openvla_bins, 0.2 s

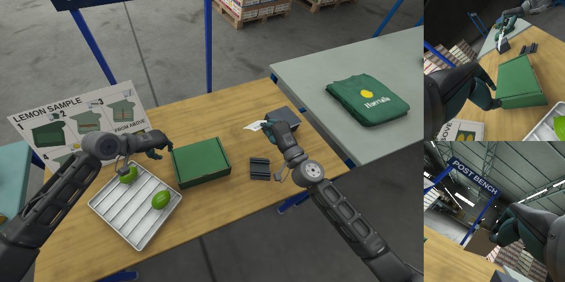R 190 -56 695, -34 -37 86, -21 -87 -45, 0, tips 15 40 123, 17 50 125, 6 45 63, -10 43 55. L -169 43 672, 13 45 89, -76 62 -20, 14, tips 15 -26 125, 15 -67 125, 6 -44 74, -10 -40 66. Camera 728, 0 -55 -83

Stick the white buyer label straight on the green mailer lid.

93 140 122 122 132 129 1 128 128 128 128 128 128 128 128 128 128 128 128 128 128 128 128 128 128 38 128 128 128 128 128 128 128 128 128 128 128 128
